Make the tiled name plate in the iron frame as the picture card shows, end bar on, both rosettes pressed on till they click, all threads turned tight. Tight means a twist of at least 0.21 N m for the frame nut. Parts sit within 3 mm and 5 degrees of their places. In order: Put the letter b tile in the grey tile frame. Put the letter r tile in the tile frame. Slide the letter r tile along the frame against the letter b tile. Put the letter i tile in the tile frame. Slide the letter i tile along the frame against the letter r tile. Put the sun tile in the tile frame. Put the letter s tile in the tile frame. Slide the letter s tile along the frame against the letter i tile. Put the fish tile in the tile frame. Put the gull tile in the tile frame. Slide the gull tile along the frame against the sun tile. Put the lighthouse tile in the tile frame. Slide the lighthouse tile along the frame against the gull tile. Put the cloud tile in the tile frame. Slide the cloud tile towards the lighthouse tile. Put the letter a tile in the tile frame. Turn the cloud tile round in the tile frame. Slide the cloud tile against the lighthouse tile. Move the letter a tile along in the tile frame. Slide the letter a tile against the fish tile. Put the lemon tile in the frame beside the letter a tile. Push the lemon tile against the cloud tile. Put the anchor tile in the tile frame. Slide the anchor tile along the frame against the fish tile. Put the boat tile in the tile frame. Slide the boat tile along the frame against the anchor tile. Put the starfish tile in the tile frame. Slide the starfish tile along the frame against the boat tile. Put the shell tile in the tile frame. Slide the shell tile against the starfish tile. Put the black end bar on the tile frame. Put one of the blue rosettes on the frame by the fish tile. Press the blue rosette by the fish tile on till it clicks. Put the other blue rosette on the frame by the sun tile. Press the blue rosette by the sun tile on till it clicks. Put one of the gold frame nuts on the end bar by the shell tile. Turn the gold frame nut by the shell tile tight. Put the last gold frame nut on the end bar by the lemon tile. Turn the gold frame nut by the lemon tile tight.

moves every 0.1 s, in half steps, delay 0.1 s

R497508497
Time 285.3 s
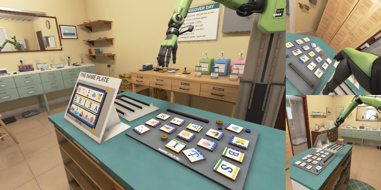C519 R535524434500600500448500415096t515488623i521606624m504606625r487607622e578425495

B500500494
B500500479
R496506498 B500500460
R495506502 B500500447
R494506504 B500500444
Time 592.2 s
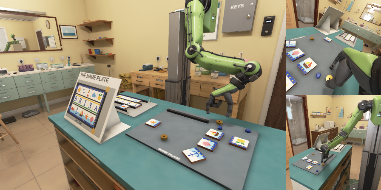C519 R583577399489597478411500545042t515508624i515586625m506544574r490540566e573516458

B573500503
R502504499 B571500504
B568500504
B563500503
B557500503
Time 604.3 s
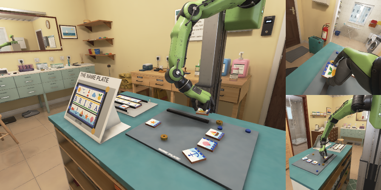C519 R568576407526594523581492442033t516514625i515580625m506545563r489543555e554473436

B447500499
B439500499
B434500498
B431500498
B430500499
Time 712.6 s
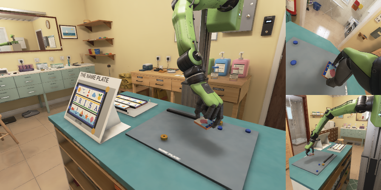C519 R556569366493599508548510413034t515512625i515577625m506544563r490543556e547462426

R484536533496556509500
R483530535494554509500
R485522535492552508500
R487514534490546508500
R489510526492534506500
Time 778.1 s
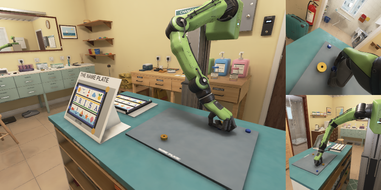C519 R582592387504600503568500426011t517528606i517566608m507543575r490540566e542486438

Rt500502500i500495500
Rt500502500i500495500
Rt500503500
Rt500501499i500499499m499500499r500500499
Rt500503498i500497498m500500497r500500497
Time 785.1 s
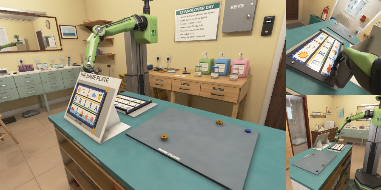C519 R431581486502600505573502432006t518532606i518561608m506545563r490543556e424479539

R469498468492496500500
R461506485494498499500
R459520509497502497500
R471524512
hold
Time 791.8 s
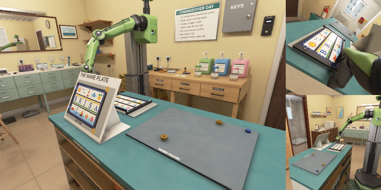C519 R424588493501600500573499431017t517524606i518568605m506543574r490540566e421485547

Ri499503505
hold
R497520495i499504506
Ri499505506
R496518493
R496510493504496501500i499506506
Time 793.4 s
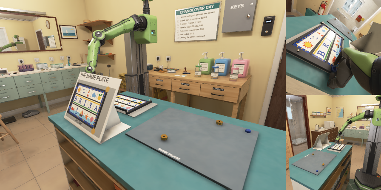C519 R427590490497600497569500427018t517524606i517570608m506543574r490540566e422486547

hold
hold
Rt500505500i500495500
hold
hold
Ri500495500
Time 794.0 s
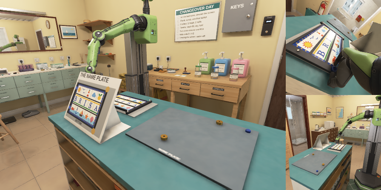C519 R427590490497600497569500427014t517526606i517567608m506543574r490540566e422486547

Rt500499500i501495500
Rt500497500i501495500
Ri501495500
Rt500500499i500499500
R498516489t500504499i500498499m500500499r500500499
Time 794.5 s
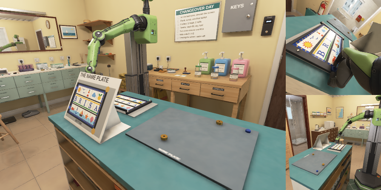C519 R427590490497600497569500427011t517526606i518560608m506543574r490540566e422486547

Rt500505499i500497498m500500497r500500497
hold
Rt501503499i501495498m500500497r500500497
Ri501495498m500500497r500500497
R499512487502500500500m500500497
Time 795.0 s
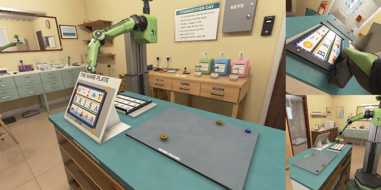C519 R427590490497600497569500427007t517530606i518561608m507543571r490541563e422486547

R499510487504500499500m500500497r500500497
R499508487505500497500
R499508487t500502499m500500497r500501498
Rm500501498
Ri501495497m500501498r500501499
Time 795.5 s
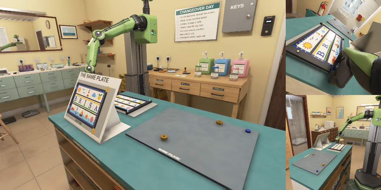C519 R427589490499600499569500427006t518531606i518560608m507543567r490541559e422485546

R501512488r500501499
Rt499501498
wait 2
Rt500501499i501497498
Rt500501500i500499500
Rt500499500i500501500
Rt500497500i499503500
Rt500496500i500504499
Rt499494501i499507500m500500501r500500501
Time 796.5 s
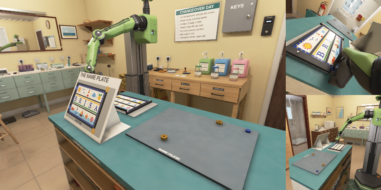C519 R427589490499600499569500427008t518530606i518561608m507544565r490542557e422485546

Rt499496500i499507500m500499505r500499504
Rm500500506r500498506
Rm500500506r500498506
Rm500500505r500499504
R499510487502500499500r500500503
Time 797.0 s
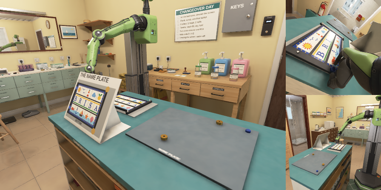C519 R427589490499600499569500427018t517524606i517570608m507544571r490540563e422485546

R497498487505498495500
R495482486510494494500
R497468485516490492500
R503466480516490492500
R518480465507496496500
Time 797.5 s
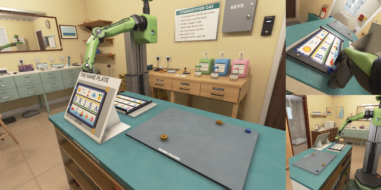C519 R427583489503600506571502430018t517524606i517570608m507544574r490540566e423481542

R538498445496502499500
R563506416484508500500
R583508394473514500500
R596506383469520501500
R599506388471528499500
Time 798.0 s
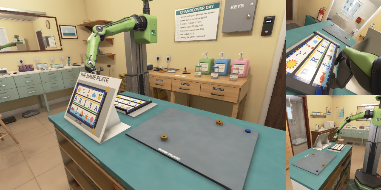C519 R439578476505600498569495428018t517524606i517570608m507544574r490540566e426479537

R600506400474532498500
R598510414478536497500
R597512428482538496500
R595512444487540495500
R592508460493542494500
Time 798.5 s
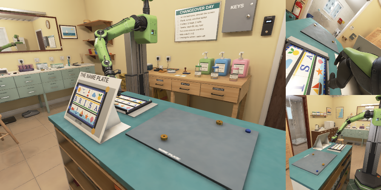C519 R462574457503597476546477414018t517524606i517570608m507544574r490540566e429488537

R588506478499542494500
R587506498504540493500
R587508516508540494500
R586506528510540492500
R581508540514540493500
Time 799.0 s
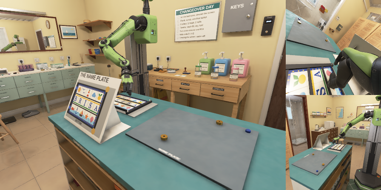C519 R481575461499597475511475404018t517524606i517570608m507544574r490540566e436505543

R570516560519538496500
R555526573523534499500
R540528565520524501500
R528526546515514499500
R517520523506506499500
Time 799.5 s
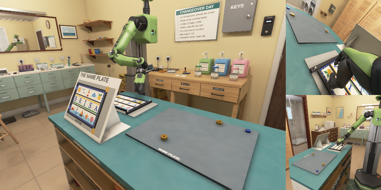C519 R497578477497600492481491402018t517524606i517570608m507544574r490540566e450522550

R513514507502502500500
hold
hold
hold
hold
hold
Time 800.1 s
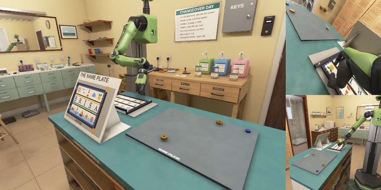C519 R498580480497600495478495403018t517524606i517570608m507544574r490540566e451524551

B503500500
B509500500
B517500500
B525500500
B534500499
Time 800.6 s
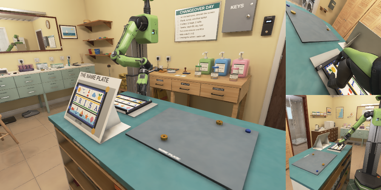C519 R502579478497600495479495402018t517524606i517570608m507544574r490540566e454524549

B543500498
B549500499
B555500501
B559500502
B566500504
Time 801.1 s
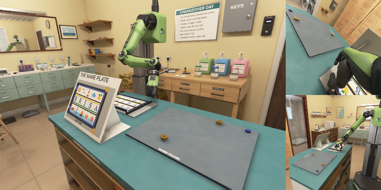C519 R519579461497600495477495403018t517524606i517570608m507544574r490540566e470524535

B569501504
B571500501
B572500500
B573500499
B575500501
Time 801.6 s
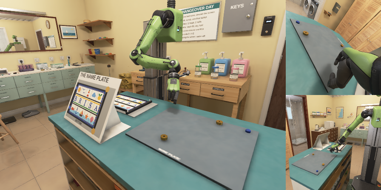C519 R546580437497600495479494403018t517524606i517570608m507544574r490540566e492522511

B575500501
B573500501
B570500501
B567500501
B563500501
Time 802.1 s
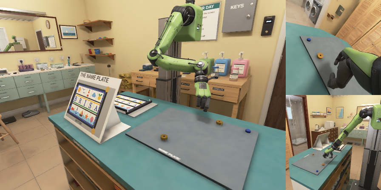C519 R575580411497600495479495402018t517524606i517570608m507544574r490540566e521522485

B558500501
B552500501
B545500501
B538500500
B531500500
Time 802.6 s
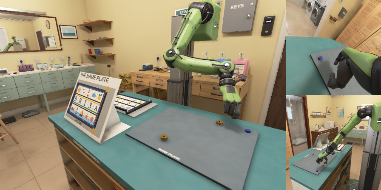C519 R597580393497600495479495402018t517524606i517570608m507544574r490540566e543522466

B522500500
B514500500
hold
hold
hold
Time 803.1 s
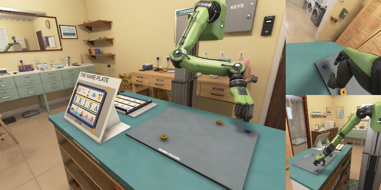C519 R603580387497600495479495402018t517524606i517570608m507544574r490540566e551522459

B500500500
hold
hold
hold
hold
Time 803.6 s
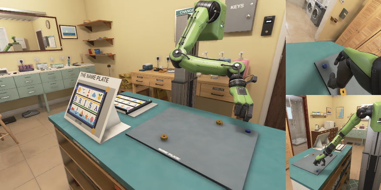C519 R603580387497600495479495402018t517524606i517570608m507544574r490540566e551522459

R506516491501500502500
R510528476503500503500
R521538466507502504500
R527542467509500504500
R522538479506500500500
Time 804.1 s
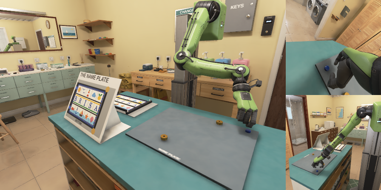C519 R605585382495600499479498402018t517524606i517570608m507544574r490540566e557525458

R510530492501500496500
R502522500499500496500
R500516502499500496500
R501512502499500498500
R504508501
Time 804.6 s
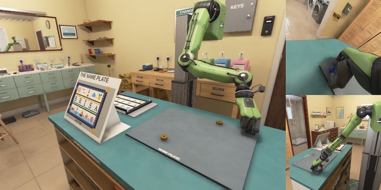C519 R606591380497600500479500402018t517524606i517570608m507544574r490540566e563528457

hold
hold
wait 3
R508504502
R510504502500500500500
R507504504
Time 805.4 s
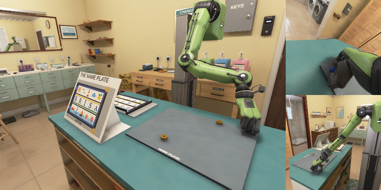C519 R607591380497600500479500402018t517524606i517570608m507544574r490540566e563528457

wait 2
R504504501
R504506501
R501508502
R501512504499500498500
R501514504
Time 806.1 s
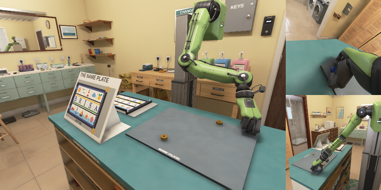C519 R607591380497600501479500402018t517524606i517570608m507544574r490540566e563528458

R501512502
R503510503
R503508503500500500500
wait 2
Rt501505500i501495500
hold
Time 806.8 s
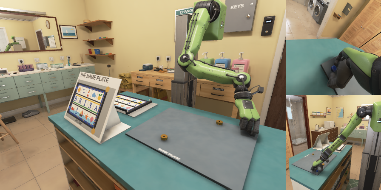C519 R607592381499600500479500402018t517524606i517570608m507544574r490540566e563528458

hold
Ri500495500
Rt500501500
Rt500502500i500496500
Rt500503500i501496500
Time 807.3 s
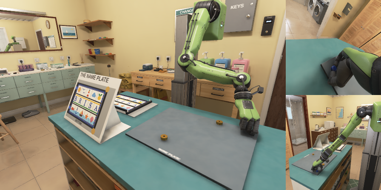C519 R607592381499600500479500402009t518529606i518563607m507544574r490540566e563528458

Rt500504500i500496501
R504506501t500500499i500499499
Rt500503498i500497498m500500498r500500497
Rt501504497i501496497m500500497
Rt501504498m500500497r500500497
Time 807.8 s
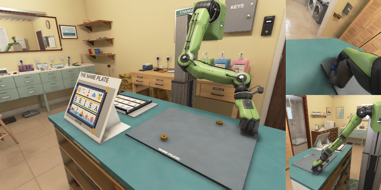C519 R607593381499600500479500402006t517531606i518561607m507544573r490540565e563528458

Rt501504499i501495499m500500497r500500497
Rt500504499m500500497r500500497
Rm500500497r500500497
R504504501m500500497r500500497
R504498501
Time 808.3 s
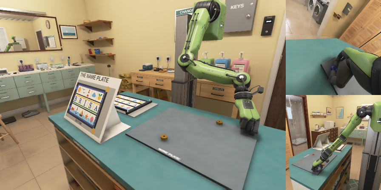C519 R607592381499600500479500402006t518532606i518561607m507544568r490540560e563528458

R504488501498500501500m500500497r500501497
R503478503
R509472506498502501500
R521468515498500500500m500501498r500501499
R534468527500498498500
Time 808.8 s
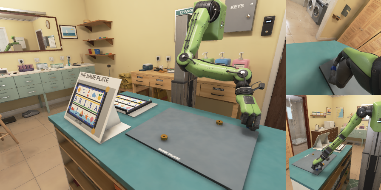C519 R608587381498600499478498402006t518532606i518561608m507544565r490541557e561527458

R536476538502498499500
R530486538504500499500
R517496525
hold
hold
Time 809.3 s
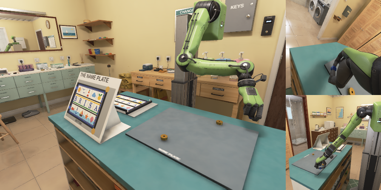C519 R613581388499600500479500402006t518532606i518561608m507545563r490542556e561528460

hold
hold
hold
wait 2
B499500500
B495500500
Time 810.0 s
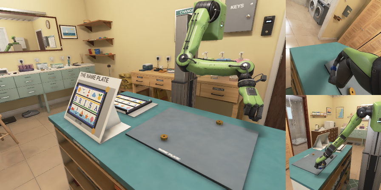C519 R613581388499600501479500402006t518532606i518561608m507545563r490542556e561528460

B489500500
B482500500
B476500500
B471500500
B466500500
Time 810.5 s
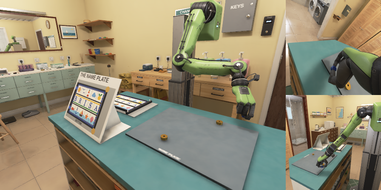C519 R607581394499600501479501402006t518532606i518561608m507545563r490542556e556528464

B461500501
B455500501
B451500500
B447500500
B443500500
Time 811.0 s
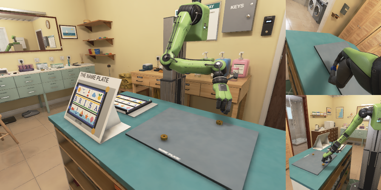C519 R591581408499600501480501402006t518532606i518561608m507545563r490542556e540528478

B438500501
B435500501
B431500501
Ri501494497r499501500 B430500500
B427500500
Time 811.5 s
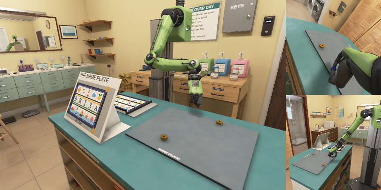C519 R567581430499600501480501402006t518532606i518561608m507545563r490542556e517528499

B425500500
B423500501
B422500501
B423500501
B422500500
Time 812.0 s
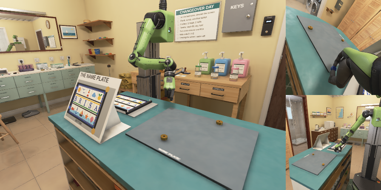C519 R537581457499600501480500402006t518532606i518561608m507545563r489543556e487528525

B422500500
B421500500
B423500501
B425500501
B428500501
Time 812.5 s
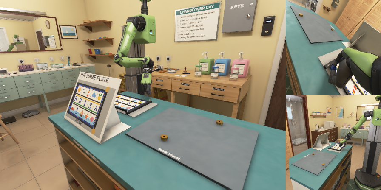C519 R506580484500600500480500402006t518532606i518561608m507545563r489543556e460529550

B430500500
B432500500
B435500501
B438500501
B442500501
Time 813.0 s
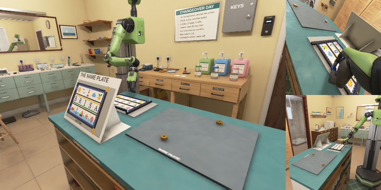C519 R480580507500600501480501402006t518532606i518561608m507545563r489543556e434529574

B446500500
B451500500
B456500500
B460500500
B466500500
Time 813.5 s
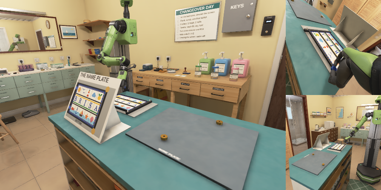C519 R461580524500600501480501402006t518532606i518561608m507545563r489543556e414529591

B471500501
B476500501
B481500500
B488500499
B494500500
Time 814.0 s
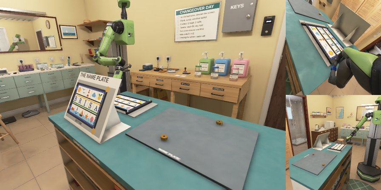C519 R451581534500600500480500402006t518532606i518561608m507545563r489543556e399528602

hold
hold
hold
hold
hold
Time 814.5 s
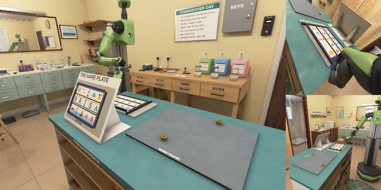C519 R452582533499600500481500402006t518532606i518561608m507545563r489543556e398528603

hold
hold
hold
hold
R501494482498504499500
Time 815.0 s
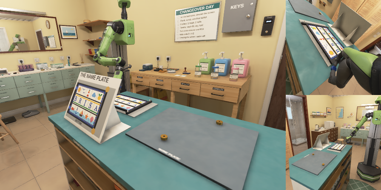C519 R452582533499600501480500402006t518532606i518561608m507545563r489543556e398528603

R498490458496510499500
R482490427496522501500
R463494410497534503500
R455506428499534504500
R460516463503524503500
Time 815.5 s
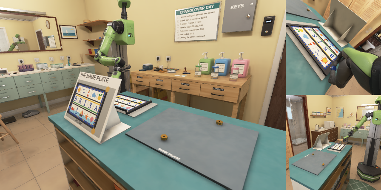C519 R448580517498600499463498407006t518532606i518561608m507545563r489543556e404526596

R472512487501512502500
R488502497
hold
hold
hold
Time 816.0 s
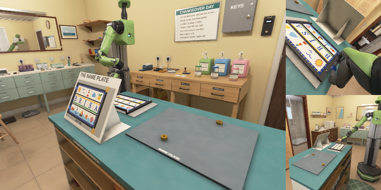C519 R443583515497600500456499410006t518532606i518561608m507545563r489543556e406525593

hold
hold
R499498502
R498496501
hold
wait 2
